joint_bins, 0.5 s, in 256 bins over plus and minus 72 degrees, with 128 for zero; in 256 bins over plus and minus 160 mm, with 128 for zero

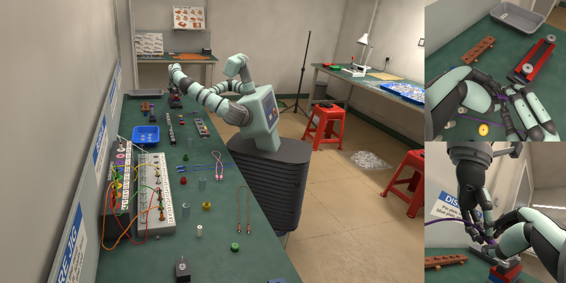R joints 94 59 -72 120 21 -104 152, 678 -111 156, 86 19 -47, 51 -37 78, 23, tips 12 21 105, 20 57 105, 6 56 105. L joints 132 29 -91 54 133 -74 101, 682 -99 159, -27 -59 -76, -88 -18 44, 6, tips 12 -30 104, 21 -48 105, 6 -48 105. Torso joints 70. Base. Camera -287 1552 747, 34 -82 -45, -91 -41 5

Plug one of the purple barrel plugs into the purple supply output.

128 133 132 139 138 119 129 69 129 128 128 128 127 128 128 128 128 128 128 128 129 128 128 127 0 128 128 128 128 128 128 128 128 128 128 128 128 128
